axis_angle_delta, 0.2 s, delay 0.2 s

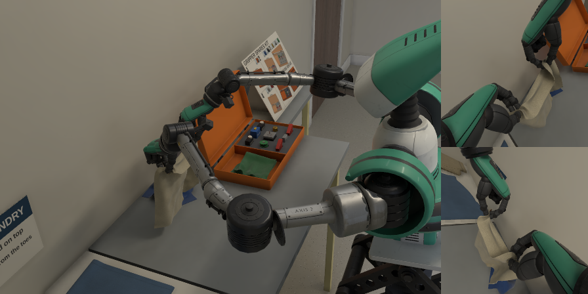R 649 -29 1068, 11 8 -99, 81 57 13, 0, tips 16 42 122, 23 57 125, 7 57 124, -10 43 56, -22 41 51. L 652 125 1060, 11 -7 -99, -87 48 -13, 1, tips 17 -43 122, 23 -59 125, 7 -57 124, -10 -43 56, -22 -42 51. Base. Camera -39 1122 1838, 39 -76 -51, -90 -42 -6

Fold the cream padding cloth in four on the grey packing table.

right position: 0.0 0.0 0.0; gripper: 0.0; thumb: 0.1 1.0 -0.3; index: -0.1 -0.6 -0.2; middle: -0.1 -0.6 -0.3; ring: 0.0 -0.1 0.0; little: 0.1 0.0 0.1
left position: 0.0 0.0 0.0; gripper: 0.0; thumb: 0.0 -0.9 -0.4; index: -0.1 0.5 -0.2; middle: -0.1 0.4 -0.2; ring: 0.0 0.0 0.0; little: 0.0 0.0 0.0
base: -5.3 0.6 -0.5
